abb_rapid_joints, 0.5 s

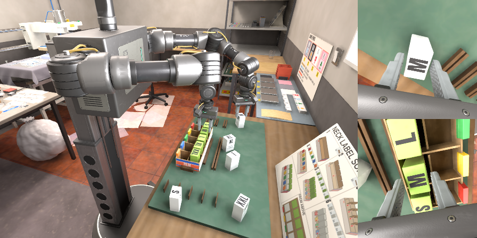R joints 90 -21 -111 79 -70 4 -73, 415 120 104, 0 -1 -100, -99 11 0, 42. L joints 92 28 -122 70 -61 12 61, 609 327 90, 0 0 -100, -95 -30 0, 42. Torso joints 799. Base. Camera 462 -705 648, -18 84 -51, 98 21 -1
T_ROB_R: MoveAbsJ [89.6,-20.9,-111.3,78.9,-69.6,3.7,-73.0], vmax, fine, tool0;
T_ROB_R: g_MoveTo 42.2;
T_ROB_L: MoveAbsJ [91.9,28.3,-122.2,69.7,-61.1,12.0,61.4], vmax, fine, tool0;
T_ROB_L: g_MoveTo 42.2;
Set_torso [798.6];
Set_base [0.0,0.0,0.0];

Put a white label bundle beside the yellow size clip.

T_ROB_R: MoveAbsJ [87.9,-20.9,-112.6,77.9,-68.4,2.5,-73.7], vmax, fine, tool0;
